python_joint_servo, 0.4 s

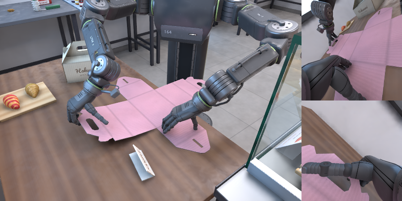R joints 99 20 -122 66 62 -65 97, 700 -201 34, 11 -9 -99, 79 -59 14, 35, tips 89 -14 59, 17 33 95, 4 35 94, -9 34 91, -19 36 83. L joints 90 36 -104 76 123 -46 -49, 592 106 11, 1 -3 -100, -28 96 -3, 81, tips 13 11 102, 18 -89 104, 4 -90 105, -11 -90 102, -24 -88 86. Torso joints 601. Base. Camera 1151 193 539, -76 -26 -60, -31 95 -1
right.servo_j([1.736, 0.347, -2.129, 1.149, 1.080, -1.139, 1.688])
right.gripper.move(0.035)
right.move_thumb(0.089, -0.014, 0.059)
right.move_index(0.017, 0.033, 0.095)
right.move_middle(0.004, 0.035, 0.094)
right.move_ring(-0.009, 0.034, 0.091)
right.move_little(-0.019, 0.036, 0.083)
left.servo_j([1.570, 0.620, -1.819, 1.319, 2.139, -0.805, -0.851])
left.gripper.move(0.081)
left.move_thumb(0.013, 0.011, 0.102)
left.move_index(0.018, -0.089, 0.104)
left.move_middle(0.004, -0.090, 0.105)
left.move_ring(-0.011, -0.090, 0.102)
left.move_little(-0.024, -0.088, 0.086)
torso.move(0.601)
base.move(0.000, 0.000, 0.000)

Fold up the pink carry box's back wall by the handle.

right.servo_j([1.885, 0.397, -2.074, 1.345, 1.130, -1.296, 1.702])
right.gripper.move(0.034)
right.move_thumb(0.089, -0.015, 0.058)
right.move_index(0.017, 0.032, 0.096)
right.move_middle(0.004, 0.035, 0.095)
right.move_little(-0.019, 0.037, 0.084)
left.servo_j([1.561, 0.607, -1.826, 1.302, 2.137, -0.810, -0.852])
left.gripper.move(0.073)
left.move_thumb(0.014, 0.004, 0.104)
left.move_middle(0.002, -0.090, 0.106)
